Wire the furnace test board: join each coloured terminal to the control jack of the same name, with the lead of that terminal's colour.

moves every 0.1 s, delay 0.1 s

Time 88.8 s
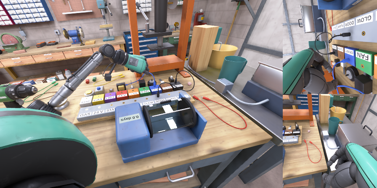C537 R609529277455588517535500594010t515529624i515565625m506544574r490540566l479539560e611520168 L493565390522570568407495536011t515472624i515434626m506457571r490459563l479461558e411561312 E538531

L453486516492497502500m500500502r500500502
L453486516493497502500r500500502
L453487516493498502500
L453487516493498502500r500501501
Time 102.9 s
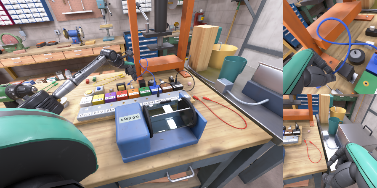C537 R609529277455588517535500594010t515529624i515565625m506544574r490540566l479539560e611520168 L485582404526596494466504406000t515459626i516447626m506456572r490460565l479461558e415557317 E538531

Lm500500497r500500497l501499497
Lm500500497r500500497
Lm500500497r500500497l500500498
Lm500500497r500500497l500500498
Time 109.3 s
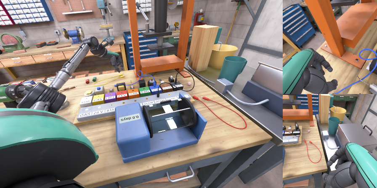C537 R609529277455588517535500594010t515529624i515565625m506544574r490540566l479539560e611520168 L462571416526596494466503406010t515471624i515435625m506457574r490460566l478461560e417552320 E538531

hold
hold
hold
L503490494500502499500
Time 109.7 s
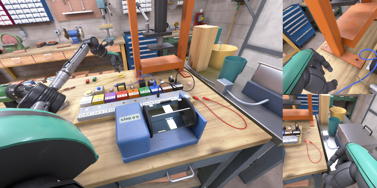C537 R609529277455588517535500594010t515529624i515565625m506544574r490540566l479539560e611520168 L462571416526596494466503406010t515471624i515435625m506457574r490460566l478461560e417552320 E538531

L506480488499504499500
L510471479499507498500
L515467471498510497500
L519468465497511497500e491490496
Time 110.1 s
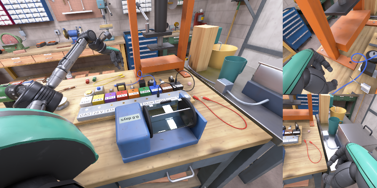C537 R609529277455588517535500594010t515529624i515565625m506544574r490540566l479539560e611520168 L466560408528595490457503410010t515471624i515435625m506457574r490460566l478461560e415549319 E538531

L521471462497511497500e490490495
L522476459497511497500e490493494
L523479457497511497500
L523481456496512497500
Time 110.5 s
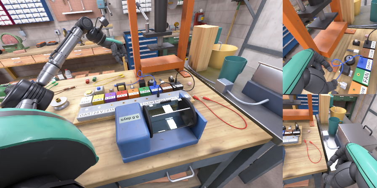C537 R609529277455588517535500594010t515529624i515565625m506544574r490540566l479539560e611520168 L476549391530594482444502417010t515471624i515435625m506457574r490460566l478461560e411546316 E538531

L523483456496511497500
L524484456496511497500
L524484455496511497500
L524483456496511497500
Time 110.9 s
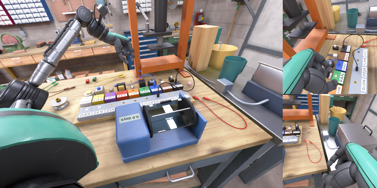C537 R609529277455588517535500594010t515529624i515565625m506544574r490540566l479539560e611520168 L486541372530591473431501427010t515471624i515435625m506457574r490460566l478461560e409545315 E538531

L524484456496511498500
L524484458496510498500
L522485460496509498500
L517488468497508498500
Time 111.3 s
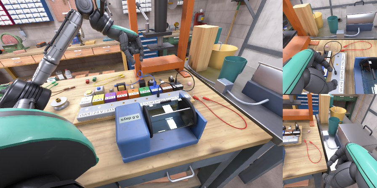C537 R609529277455588517535500594010t515529624i515565625m506544574r490540566l479539560e611520168 L495535355529589465422500437010t515471624i515435625m506457574r490460566l478461560e411546316 E538531

L511492478498506499500
L506495489
hold
hold
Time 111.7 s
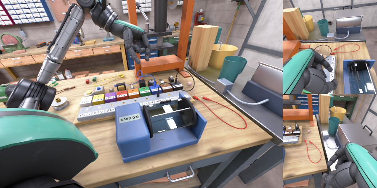C537 R609529277455588517535500594010t515529624i515565625m506544574r490540566l479539560e611520168 L500532347527588461418500443010t515471624i515435625m506457574r490460566l478461560e414546319 E538531

hold
hold
B500500501
B500501511
B500503528
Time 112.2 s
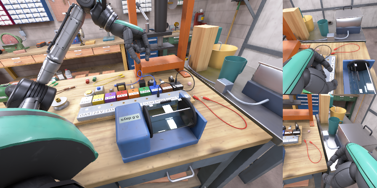C537 R609529277455588517535500594010t515529624i515565625m506544574r490540566l479539560e611520169 L500532347527588461418500443010t515471624i515435625m506457574r490460566l478461560e413546318 E538531

B499505545
B499507555
B499507558
B499507553
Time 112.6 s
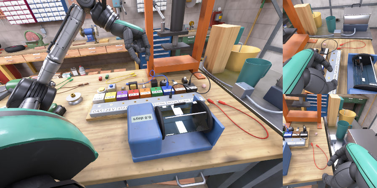C537 R609529277455587517535500594010t515529624i515565625m506544574r490540566l479539560e612520171 L500532347527588461418500443010t515471624i515435625m506457574r490460566l478461560e411546317 E538531

B499505541
B499502522
hold
B500500501
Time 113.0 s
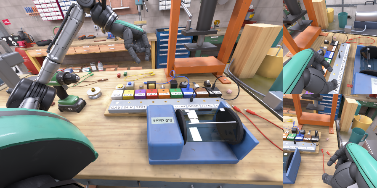C537 R609529277455588517535500594010t515529624i515565625m506544574r490540566l479539560e612520168 L500532347528588461418500443010t515471624i515435625m506457574r490460566l478461560e414546318 E538531

B500501503
B500501505
B500501506
B500501507
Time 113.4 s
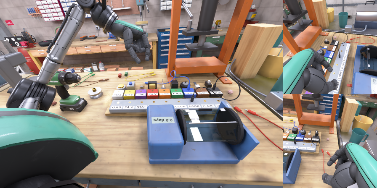C537 R609529277455587517535500594010t515529624i515565625m506544574r490540566l479539560e611520168 L500532347527588461418500443010t515471624i515435625m506457574r490460566l478461560e414546319 E538531

B500501509
B500501510
L500500500 B500501511
B500501513
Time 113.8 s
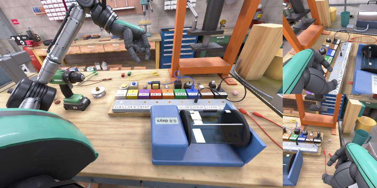C537 R609529277455588517535500594010t515529624i515565625m506544574r490540566l479539560e611520168 L500532347527588461418500443010t515471624i515435625m506457574r490460566l478461560e414546319 E538531

B500502514
B500502515
B499502515
B499502516
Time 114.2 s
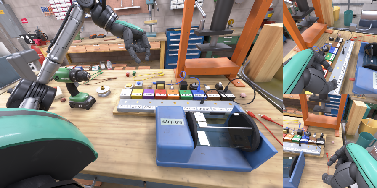C537 R609529277455588517535500594010t515529624i515565625m506544574r490540566l479539560e611520169 L500532347527588461418500443010t515471624i515435625m506457574r490460566l478461560e413546318 E538531

B500502517
B500502517
B500502517
B500502518
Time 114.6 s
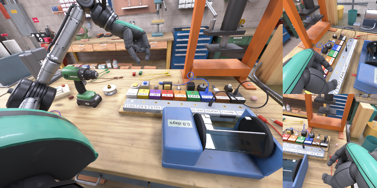C537 R609529277455588517535500594010t515529624i515565625m506544574r490540566l479539560e611520169 L500532347527588461418500443010t515471624i515435625m506457574r490460566l478461560e413546318 E538531

B500502518
B499502518
B499502517
B500502517
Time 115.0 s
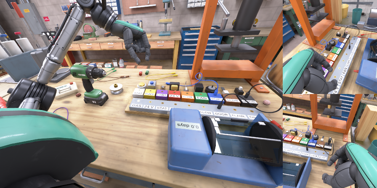C537 R609529277455588517535500594010t515529624i515565625m506544574r490540566l479539560e611520169 L500532347527588461418500443010t515471624i515435625m506457574r490460566l478461560e413546318 E538531

B500502516
B500502516
B500502515
B500501515
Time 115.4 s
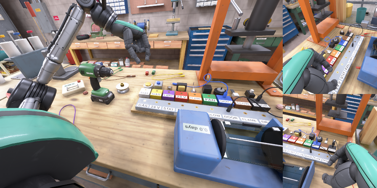C537 R609529277455588517535500594010t515529624i515565625m506544574r490540566l479539560e611520169 L500532347527588461418500443010t515471624i515435625m506457574r490460566l478461560e413546318 E538531

B499501513
B500501512
B500502511
B500501510
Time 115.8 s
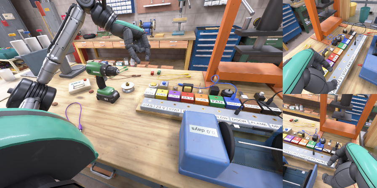C537 R609529277455588517535500594010t515529624i515565625m506544574r490540566l479539560e611520169 L500532347527588461418500443010t515471624i515435625m506457574r490460566l478461560e413546319 E538531

B500501508
B500501507
B500501506
B500501504
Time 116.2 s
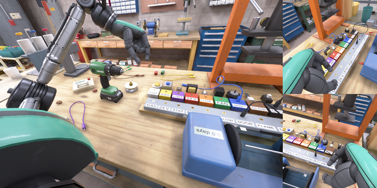C537 R609529277455588517535500594010t515529624i515565625m506544574r490540566l479539560e611520168 L500532347527588461418500443010t515471624i515435625m506457574r490460566l478461560e413546318 E538531

B500500502
hold
hold
hold
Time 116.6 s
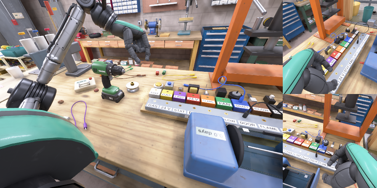C537 R609529277455588517535500594010t515529624i515565625m506544574r490540566l479539560e611520168 L500532347527588461418500443010t515471624i515435625m506457574r490460566l478461560e414546319 E538531

hold
hold
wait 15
E492501
E469502
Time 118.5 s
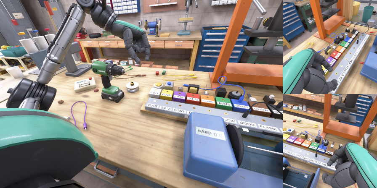C537 R609529277455588517535500594010t515529624i515565625m506544574r490540566l479539560e611520168 L500532347527588461418500442010t515471624i515435625m506457574r490460566l478461560e414546318 E538531

E436505
E403507
E380509
E371510
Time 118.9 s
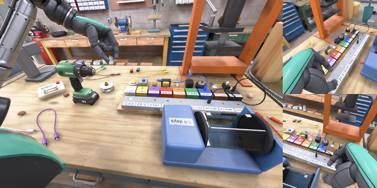C539 R586528311452588500501500600010t515529624i515565625m506544574r490540566l479539560e625519210 L459531340539588473443500418010t515471624i515435625m506457574r490460566l478461560e388545283 E518533

E378510
E401508
E436505
hold
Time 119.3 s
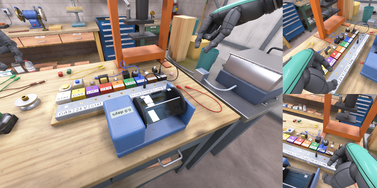C542 R543527339456588480460500591010t515529624i515565625m506544574r490540566l479539560e621518263 L416530312547588491482500402010t515471624i515435625m506457574r490460566l478461560e375544232 E493535

hold
hold
hold
hold
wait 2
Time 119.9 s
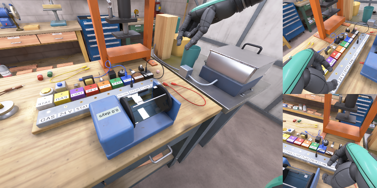C542 R535527342457588477453500588010t515529624i515565625m506544574r490540566l479539560e618518271 L410530306547588495489500401010t515471624i515435625m506457574r490460566l478461560e375544222 E489535

B500501505
B500502514
B499503526
B499504538
B499506548
